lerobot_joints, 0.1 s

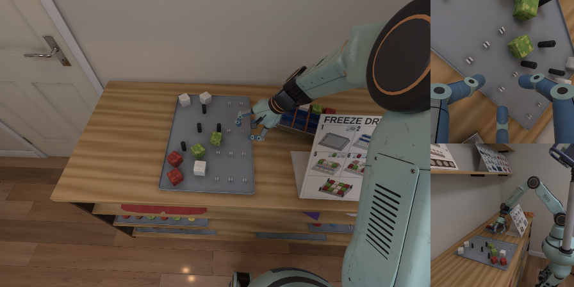R joints -8 33 104 43 38 -54, 514 180 116, 9 45 -89, 87 40 29, 54, tips 0 -35 147, 29 17 146, -30 18 147. Torso joints 318. Base. Camera 39 222 698, 55 9 -83, 16 -99 0
{"j1.pos": -7.8, "j2.pos": 32.5, "j3.pos": 103.9, "j4.pos": 43.1, "j5.pos": 38.0, "j6.pos": -54.2, "grip.pos": 38, "thumb_x.pos": 0.0, "thumb_y.pos": -35.3, "thumb_z.pos": 147.0, "index_x.pos": 29.5, "index_y.pos": 16.9, "index_z.pos": 146.2, "middle_x.pos": -30.3, "middle_y.pos": 17.8, "middle_z.pos": 146.6, "t1.pos": 317.9, "forward.pos": 0.0, "left.pos": 0.0, "turn_left.pos": 0.0}

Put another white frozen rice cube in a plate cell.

{"j1.pos": -13.6, "j2.pos": 30.9, "j3.pos": 107.5, "j4.pos": 42.7, "j5.pos": 34.5, "j6.pos": -50.2, "grip.pos": 38, "thumb_x.pos": 0.0, "thumb_y.pos": -36.2, "thumb_z.pos": 147.0, "index_x.pos": 29.8, "index_y.pos": 16.9, "index_z.pos": 146.3, "middle_x.pos": -30.2, "middle_y.pos": 17.8, "middle_z.pos": 146.7, "t1.pos": 317.8, "forward.pos": 0.1, "left.pos": 0.0, "turn_left.pos": 0.0}
